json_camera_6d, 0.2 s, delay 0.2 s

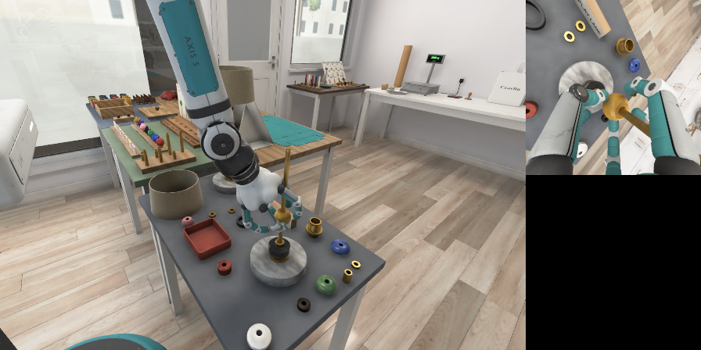R 41 99 593, 48 67 57, 57 25 -78, 43, tips 0 -25 146, 37 -12 147, 23 31 147, -14 21 146, -44 -14 146. Base. Camera 528, 4 -88 -48
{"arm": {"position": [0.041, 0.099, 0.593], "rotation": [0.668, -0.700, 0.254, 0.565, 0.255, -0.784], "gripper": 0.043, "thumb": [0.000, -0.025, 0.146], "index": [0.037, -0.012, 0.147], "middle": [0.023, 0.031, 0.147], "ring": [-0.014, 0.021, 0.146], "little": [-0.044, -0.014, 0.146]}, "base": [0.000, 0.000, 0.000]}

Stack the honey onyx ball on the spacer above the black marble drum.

{"arm": {"position": [0.039, 0.144, 0.617], "rotation": [0.667, -0.700, 0.253, 0.565, 0.255, -0.785], "gripper": 0.029, "thumb": [0.000, -0.021, 0.145], "index": [0.037, -0.012, 0.147], "middle": [0.023, 0.032, 0.147], "ring": [-0.011, 0.016, 0.143], "little": [-0.044, -0.014, 0.146]}, "base": [0.000, 0.000, 0.000]}
